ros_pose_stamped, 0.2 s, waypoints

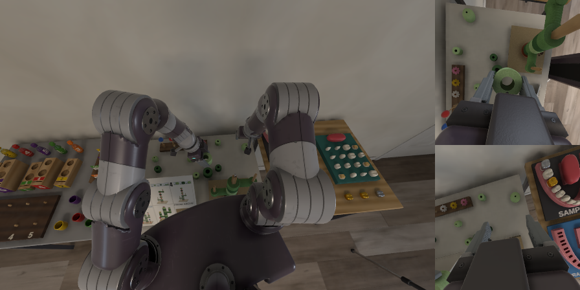R 411 -325 288, 40 -16 -90, -35 -94 1, 78. L 364 -99 279, -11 -35 -93, -94 34 -2, 56. Base. Head -20 57. Camera 9 -26 945, 51 -19 -84, -34 -94 0
right_pose: {position: {x: 0.4106, y: -0.3246, z: 0.2877}, orientation: {x: 0.960, y: -0.171, z: 0.216, w: 0.045}}
right_gripper: {position: 0.0782}
left_pose: {position: {x: 0.3644, y: -0.0988, z: 0.2794}, orientation: {x: 0.564, y: -0.804, z: 0.116, w: 0.148}}
left_gripper: {position: 0.0557}
base: {forward: 0.0000, left: 0.0000, turn_left: 0.000}
head: {pan: -0.351, tilt: 0.990}

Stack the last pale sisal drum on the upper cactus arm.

right_pose: {position: {x: 0.4102, y: -0.3239, z: 0.2882}, orientation: {x: 0.960, y: -0.171, z: 0.217, w: 0.046}}
left_pose: {position: {x: 0.2635, y: -0.1634, z: 0.3670}, orientation: {x: 0.474, y: -0.860, z: 0.096, w: 0.165}}
left_gripper: {position: 0.0458}
base: {forward: 0.0001, left: -0.0001, turn_left: 0.001}
head: {pan: -0.343, tilt: 0.990}
